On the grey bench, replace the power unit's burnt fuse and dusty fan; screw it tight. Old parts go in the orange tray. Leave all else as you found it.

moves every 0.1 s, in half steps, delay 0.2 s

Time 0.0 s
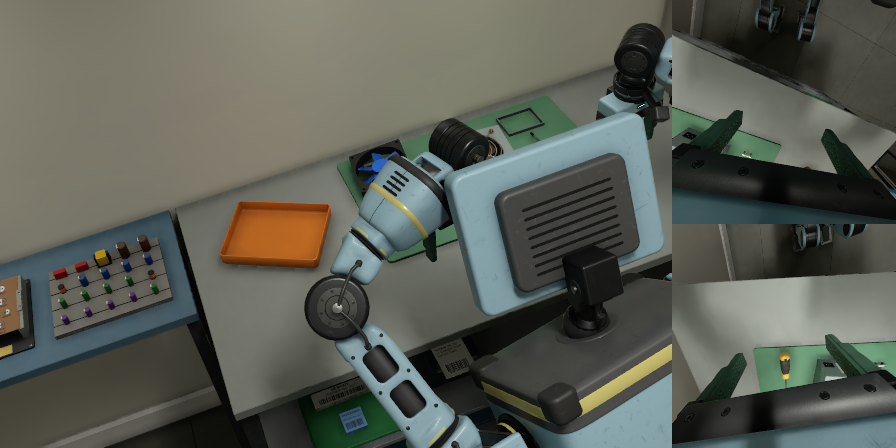C546 R602756529500600501413501450110e666720489 L522755478500600500414500450110e471731429

hold
R500496500 L500496500
R500488498e501488496 L500488498e499504510
R500478498e501476494 L500478498e500504516
R500468498e501464494 L500470498e502492514
R500462498e499458492 L500462500e503474505
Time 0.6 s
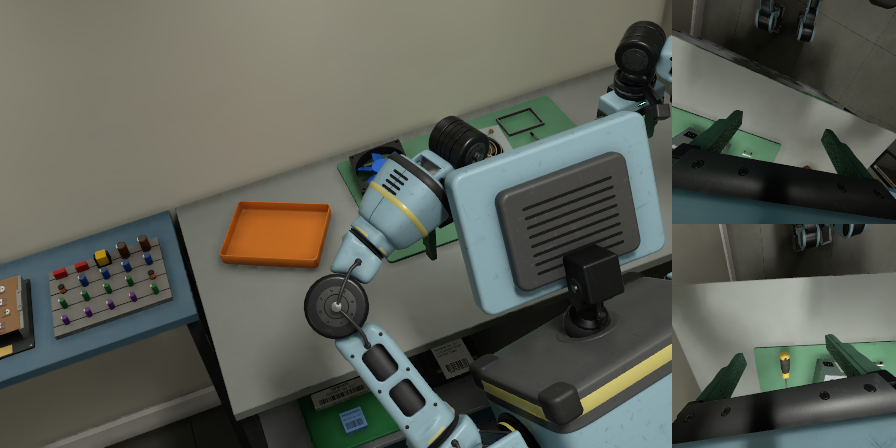C546 R602753529500600501413501450110e666718488 L522752477500600500413500450110e471732431

R500454500502500500500e497454492 L502452500e508460497
R502446500e495454491 L500446500e511454495
R502450500e495456493 L500452500502500500500e509456493
R500460500e497460495 L500460500e505460493
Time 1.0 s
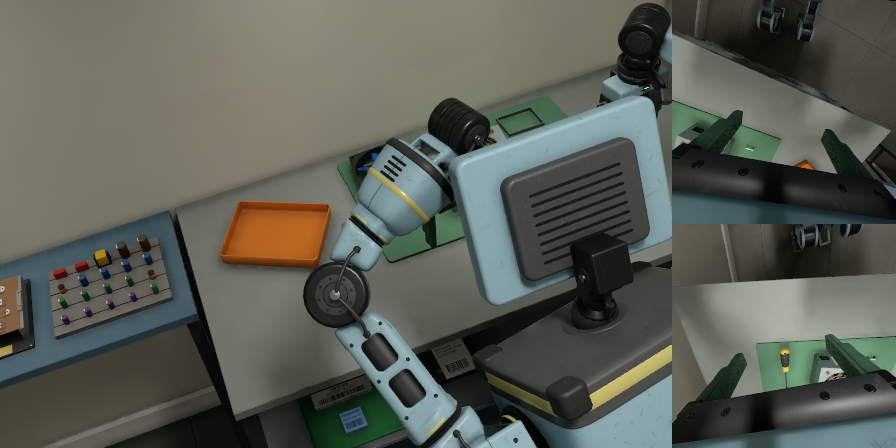C546 R603743529500600502413501450110e665708487 L522742477500600500414500450110e473724431

R498466500e499460496 L500466500e505462495
R498462500e499460496 L500464500e505460495
R500458500e497458495 L500458500e507458495
R502456500e497458495 L500456500e509458495
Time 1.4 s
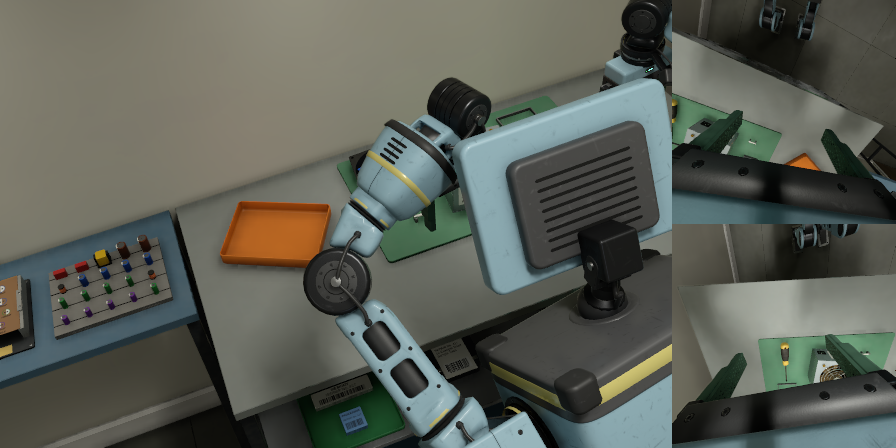C546 R602735529500600502413501450110e665701486 L522735477499600501414500450110e474717430

R500460500e499460496 L500460500e507460495
R500464502e498462498 L500462500e505460495
R500460502e499460496 L500460500e507460495
R500460500e499460496 L500462500e507460497
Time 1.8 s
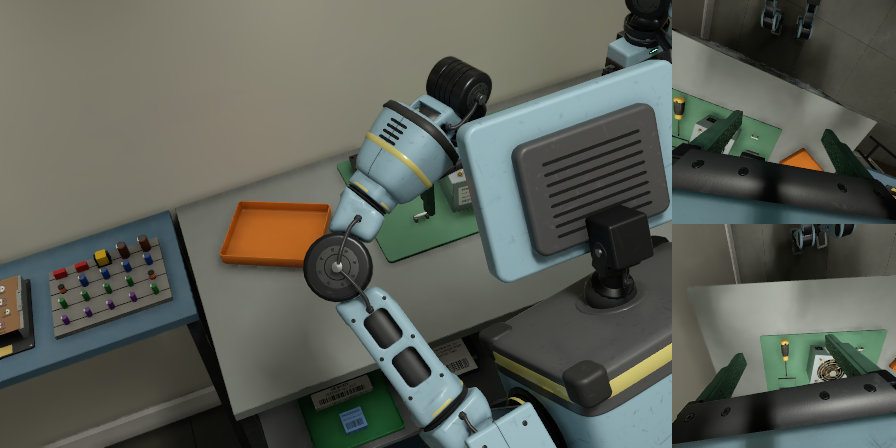C546 R603725529500600502413501450110e664690485 L522724477500600501414500450110e475706428

R500460500e499460496 L500460500e507458495
R500458500e499458496 L500458500e507458495
R500458500e499458496 L500458500e507458495
R500460500e499458496 L500460500e507458495
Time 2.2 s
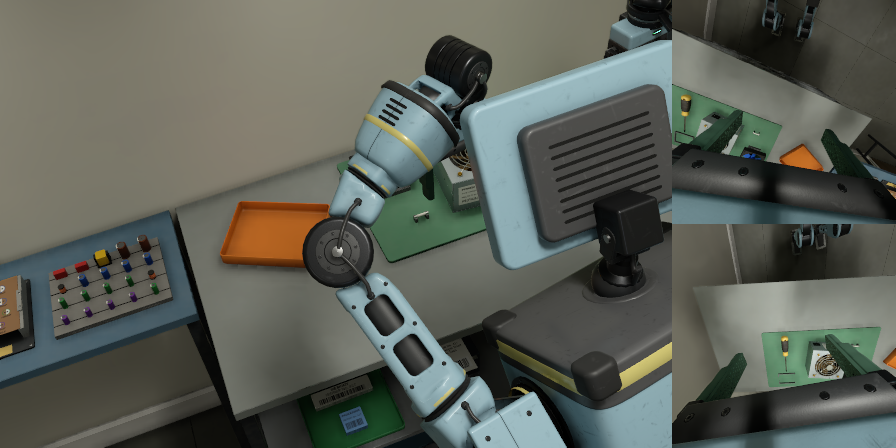C546 R603716529500600502413501450110e663681484 L522715477500600501414500450110e477697427

R500458500e499458494 L500458500e507458495
R500458500e499458496 L500458500e507460497
R500458500e499456496 L500458500e507458497
R500460500e499454496 L500458500e507458495
